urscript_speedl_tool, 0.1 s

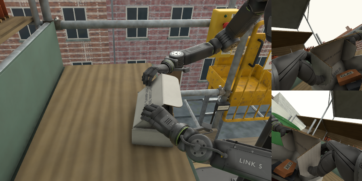R 74 422 666, -39 67 -63, -61 -70 -36, 38, tips 15 14 104, 17 65 105, 3 64 105, -11 65 102, -23 67 91. L 63 424 479, -35 64 68, 59 72 -37, 39, tips 13 -16 105, 18 -69 106, 4 -65 105, -11 -60 102, -23 -62 92. Base. Camera 559, 1 56 83, 100 -1 0

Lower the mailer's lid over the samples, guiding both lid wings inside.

speedl(in_tool([0.002, -0.003, 0.000, -0.04, -0.02, -0.04]), a=5) # right
rq_move(135) # right
set_thumb([0.000, 0.000, 0.000]) # right
set_index([0.000, 0.000, 0.000]) # right
set_middle([0.000, 0.000, 0.000]) # right
set_ring([0.000, 0.000, 0.000]) # right
set_little([0.000, 0.000, 0.000]) # right
speedl(in_tool([-0.002, 0.001, 0.003, 0.04, 0.00, 0.04]), a=5) # left
rq_move(146) # left
set_thumb([0.007, -0.013, 0.000]) # left
set_index([0.000, 0.000, 0.000]) # left
set_middle([0.000, 0.000, 0.000]) # left
set_ring([0.000, 0.000, 0.000]) # left
set_little([0.000, 0.000, 0.000]) # left
set_base([0.000, 0.000, 0.00])
